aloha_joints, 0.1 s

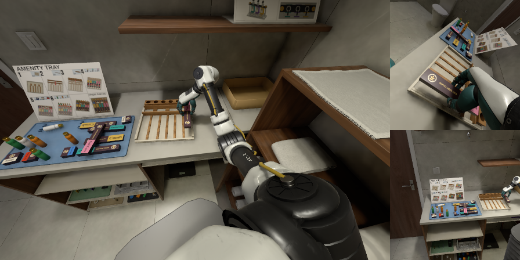R joints 44 25 88 58 -108 -48, 549 -296 109, -1 -1 -100, 45 89 -1, 30, tips 16 24 124, 22 70 127, 3 69 127, -10 40 66, -22 39 60. Torso joints 332. Base. Head -32 47. Camera 82 -47 579, 55 -36 -76, -52 -85 2
[0.766, 0.435, 1.528, 1.016, -1.891, -0.832, 0.31, 0.016, 0.024, 0.124, 0.022, 0.070, 0.127, 0.003, 0.069, 0.127, -0.010, 0.040, 0.066, -0.022, 0.039, 0.060, 0.332, 0.000, 0.000, 0.000, -0.551, 0.815]

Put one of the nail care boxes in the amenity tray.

[0.767, 0.363, 1.463, 0.881, -1.925, -0.902, 0.16, 0.015, 0.031, 0.123, 0.022, 0.068, 0.127, 0.004, 0.065, 0.125, -0.010, 0.040, 0.066, -0.021, 0.039, 0.060, 0.332, 0.000, 0.000, 0.000, -0.551, 0.816]
